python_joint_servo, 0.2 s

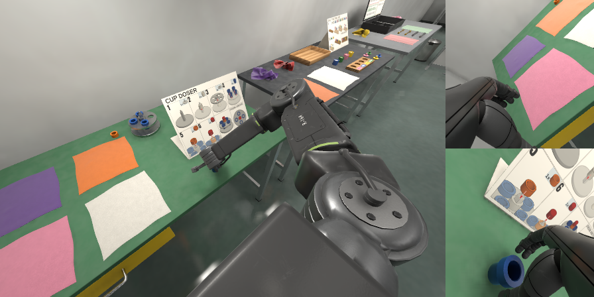R joints 84 50 -129 102 -149 64 -75, 492 -321 894, -9 -19 -98, 91 -42 0, 55, tips 13 6 104, 20 73 106, 5 73 105, -8 34 56, -18 33 50. L joints 41 110 -69 127 59 -27 42, 369 433 1050, 0 0 -100, -100 0 0, 81, tips 13 10 103, 18 -89 104, 3 -90 105, -11 -90 102, -24 -88 86. Torso joints 849. Base. Head -40 48. Camera 113 -50 1517, 51 -43 -74, -64 -77 0
right.servo_j([1.467, 0.871, -2.251, 1.785, -2.600, 1.125, -1.307])
right.gripper.move(0.055)
right.move_thumb(0.013, 0.006, 0.104)
right.move_index(0.020, 0.073, 0.106)
right.move_middle(0.005, 0.073, 0.105)
right.move_ring(-0.008, 0.034, 0.056)
right.move_little(-0.018, 0.033, 0.050)
left.servo_j([0.709, 1.921, -1.208, 2.217, 1.021, -0.477, 0.737])
left.gripper.move(0.081)
left.move_thumb(0.013, 0.010, 0.103)
left.move_index(0.018, -0.089, 0.104)
left.move_middle(0.003, -0.090, 0.105)
left.move_ring(-0.011, -0.090, 0.102)
left.move_little(-0.024, -0.088, 0.086)
torso.move(0.849)
base.move(0.000, 0.000, 0.000)
head.move(-0.696, 0.839)

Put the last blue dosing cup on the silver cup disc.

right.servo_j([1.458, 0.866, -2.250, 1.774, -2.606, 1.120, -1.301])
right.move_thumb(0.013, 0.005, 0.104)
right.move_middle(0.005, 0.073, 0.106)
